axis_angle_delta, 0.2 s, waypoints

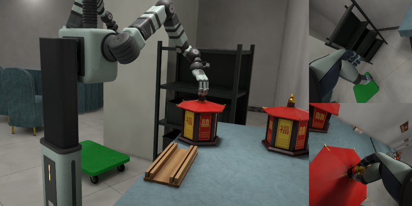R 458 -346 242, 2 -1 -100, -49 -87 0, 21, tips 12 23 104, 17 56 105, 3 56 105, -10 52 103. L 452 268 429, 0 -1 -100, -100 0 0, 51, tips 13 -7 104, 18 -71 105, 3 -71 105, -11 -71 102. Base. Camera -672 -1080 487, 71 66 -22, 69 -73 4

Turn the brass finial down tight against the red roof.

right position: 0.0 0.1 -0.3; rotation: 0.03 0.02 -1.00 27.5; gripper: 0.6; thumb: 0.3 1.8 -0.5; index: -0.1 -1.1 -0.3; middle: 0.0 -0.6 -0.2; ring: 0.0 0.0 0.0
left position: 0.0 0.0 0.0; rotation: 0.94 0.35 -0.01 0.1; gripper: 5.2; thumb: 0.0 0.0 0.0; index: 0.0 0.0 0.0; middle: 0.0 0.0 0.0; ring: 0.0 0.0 0.0
base: 0.0 0.0 0.0
